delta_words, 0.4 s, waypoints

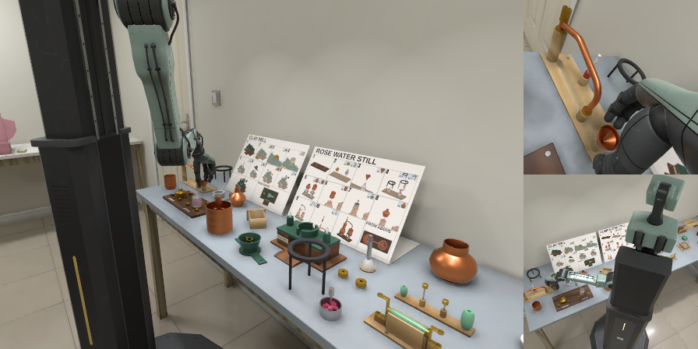R -286 430 1419, 0 100 0, 34 0 94, 53, tips 19 20 148, 31 93 150, 8 92 150, -13 49 79. Base. Camera 486, 0 27 96, 100 1 0

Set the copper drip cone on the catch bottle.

R right 0 close 21t500510500i500490500m500490500r500499499 B500500500
